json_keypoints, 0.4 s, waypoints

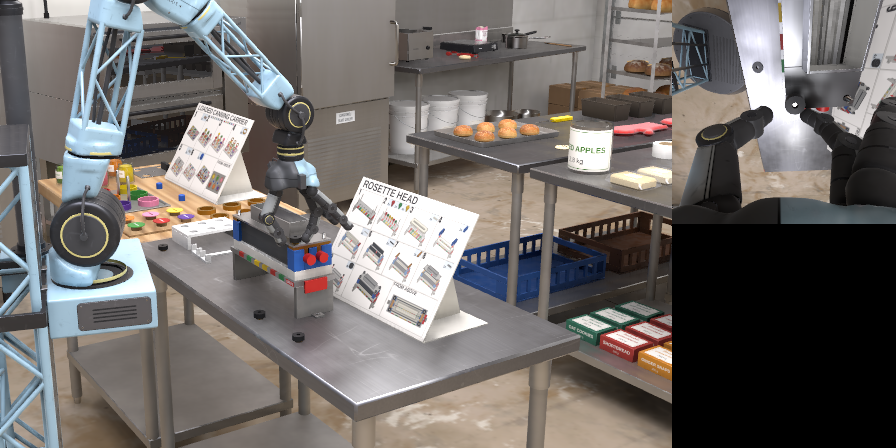R 500 102 202, 1 0 -100, 98 18 1, 37, tips 0 -27 175, 30 122 159, 0 33 179, -30 125 157. Base. Camera 18 -1886 841, 27 92 -29, 96 -28 0
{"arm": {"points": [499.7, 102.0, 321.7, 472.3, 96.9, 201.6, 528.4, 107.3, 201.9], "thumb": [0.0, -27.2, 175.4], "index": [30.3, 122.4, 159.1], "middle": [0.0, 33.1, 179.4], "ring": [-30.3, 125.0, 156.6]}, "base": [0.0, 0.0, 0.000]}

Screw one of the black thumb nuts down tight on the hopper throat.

{"arm": {"points": [516.8, 141.8, 322.2, 492.6, 137.4, 202.2, 541.3, 146.3, 202.2], "thumb": [0.0, -26.9, 176.0], "index": [30.3, 124.6, 157.2], "middle": [0.0, 25.2, 178.6]}, "base": [-0.1, 0.0, -0.002]}
